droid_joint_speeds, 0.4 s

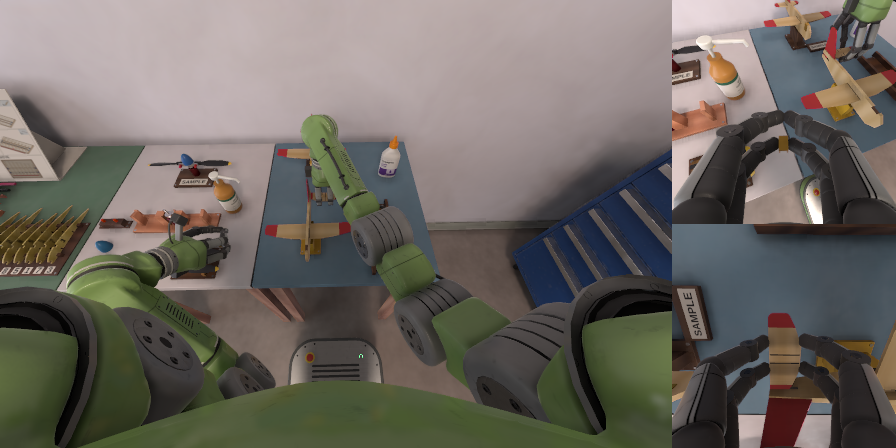R joints -24 31 44 27 46 -129 -112, 600 27 96, 0 -1 -100, -100 -3 0, 30, tips 18 -23 146, 18 24 146, -18 24 146, -18 -24 146. L joints 49 -24 29 135 104 -143 106, 392 290 191, 69 -26 -67, -35 -94 0, 0, tips 18 6 146, 18 -7 146, -18 -12 147, -18 11 147. Torso joints 743. Base. Camera 102 -1 714, 53 -1 -85, -2 -100 0

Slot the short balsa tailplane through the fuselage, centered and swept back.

[0.00, 0.00, 0.00, 0.00, 0.00, 0.00, 0.00, 0.73, 0.000, -0.017, 0.003, 0.000, 0.025, 0.004, 0.000, 0.027, 0.006, 0.000, -0.023, 0.004, 0.00, 0.00, 0.00, 0.00, 0.00, 0.00, 0.00, 1.00, 0.000, 0.000, 0.000, 0.000, 0.000, 0.000, 0.000, 0.000, 0.000, 0.000, 0.000, 0.000, 0.000, 0.000, 0.000, 0.000]
